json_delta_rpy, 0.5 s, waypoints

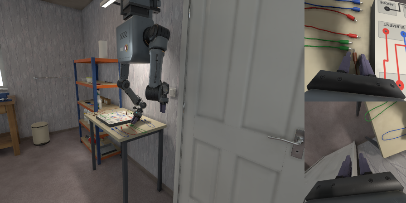R 247 -16 1011, 0 0 -100, 12 99 0, 25. L 126 339 819, -61 -7 -79, -11 99 0, 29. Base. Camera -493 -1053 1355, 51 84 -20, 85 -52 2

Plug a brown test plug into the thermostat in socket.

{"right": {"position": {"x": 0.1, "y": 0.1, "z": 0.1}}, "left": {"position": {"x": 0.2, "y": 0.3, "z": -0.1}, "rotation": {"roll": 0.0, "pitch": 0.0, "yaw": -0.5}, "grip": 0.00}, "base": {"forward": 0.0, "left": 0.1, "turn_left": 0.0}}
